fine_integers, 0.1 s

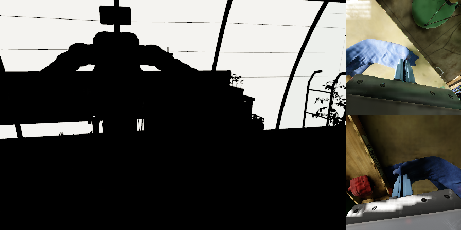R 772 -113 936, 0 0 -100, -100 0 0, 3. L 546 20 935, 0 0 -100, -56 83 0, 3. Base. Camera 1862 -9 1282, -95 22 -23, 22 98 1
77225,-11346,93649,-22164,22243,-33,300,54642,2030,93524,9185,-30017,-69,298,0,0,0

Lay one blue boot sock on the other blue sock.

77829,-10781,91915,-22145,22238,-21,21,55041,2605,91821,9191,-30022,-84,0,3,-8,-5
